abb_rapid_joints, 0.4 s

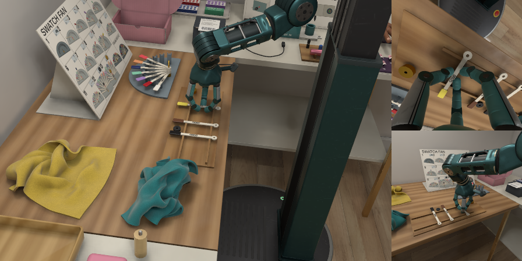R joints -28 -11 88 -35 -96 -61, 270 28 22, 0 0 -100, -1 100 0, 15, tips 0 -16 153, 13 8 153, -14 8 153. Torso joints 834. Base. Camera 196 1151 766, 6 -80 -60, -99 -13 7
MoveAbsJ [-27.8,-11.5,88.3,-35.3,-96.3,-60.6], vmax, fine, tool0;
g_MoveTo 14.6;
Set_thumb [0.0,-15.6,153.4];
Set_index [13.3,7.7,152.9];
Set_middle [-13.7,7.9,152.7];
Set_torso [833.9];
Set_base [0.0,0.0,0.0];

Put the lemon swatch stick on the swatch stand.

MoveAbsJ [-27.7,-11.4,88.2,-35.2,-96.2,-60.6], vmax, fine, tool0;
g_MoveTo 0.0;
Set_thumb [0.0,-9.2,150.7];
Set_index [7.5,4.2,150.3];
Set_middle [-8.0,4.5,150.0];
